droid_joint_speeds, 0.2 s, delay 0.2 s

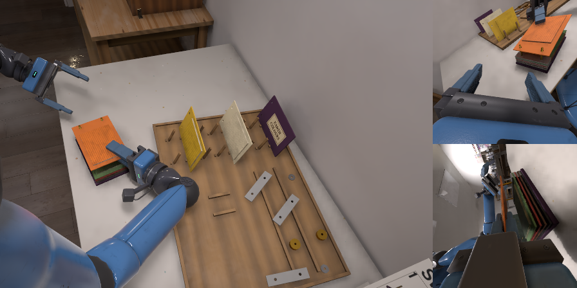R joints 3 -2 70 88 -86 -20, 404 -9 74, 9 99 -6, -4 -6 -100, 11. L joints 26 8 72 67 -96 46, 494 191 82, 26 -89 -37, -87 -5 -49, 94. Torso joints 762. Base. Camera 92 -386 758, 56 19 -81, 46 -88 11

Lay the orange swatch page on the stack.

[-0.05, -0.05, 0.23, -0.32, 0.12, 0.37, 1.00, 0.00, 0.00, 0.00, 0.00, 0.00, 0.00, 0.00, 0.000, 0.000, 0.000, 0.00]
